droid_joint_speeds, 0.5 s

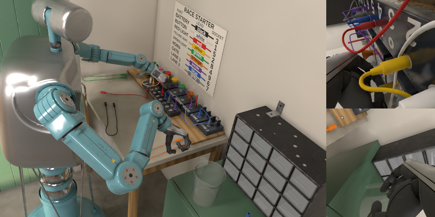R joints 50 32 -54 117 12 -103 35, 500 -200 134, 7 -42 -91, 99 16 0, 12, tips 18 28 107, 17 66 108, 6 44 75. L joints 39 51 -36 60 115 -26 -132, 638 464 62, 77 31 -55, -37 93 0, 0, tips 12 -37 104, 20 -54 108, 7 -45 63. Torso joints 316. Base. Camera 153 -1061 994, 24 78 -58, 97 -23 9

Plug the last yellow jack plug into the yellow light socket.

[-0.01, 0.01, 0.00, 0.01, 0.00, 0.00, 0.00, 0.88, 0.000, 0.000, 0.000, 0.000, 0.000, 0.000, 0.000, 0.000, 0.000, 0.06, 0.10, -0.14, 0.10, 0.03, 0.05, 0.11, 1.00, 0.000, 0.000, 0.000, 0.000, 0.000, 0.000, 0.000, 0.000, 0.000, 0.001, 0.000, 0.000, 0.000]
